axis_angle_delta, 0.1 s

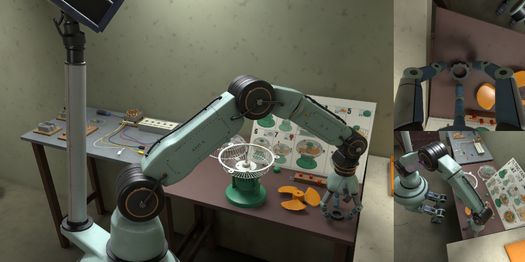R 465 -345 23, -1 0 -100, 3 100 0, 57, tips 0 -36 147, 32 19 146, -31 18 146. Base. Camera -505 -633 797, 66 60 -45, 65 -76 -5

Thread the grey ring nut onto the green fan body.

position: 0.0 0.0 -0.6; rotation: -0.57 -0.77 -0.29 0.1; gripper: 5.7; thumb: 0.0 0.0 0.0; index: 0.0 0.0 0.0; middle: 0.0 0.0 0.0
base: 0.0 0.0 0.0
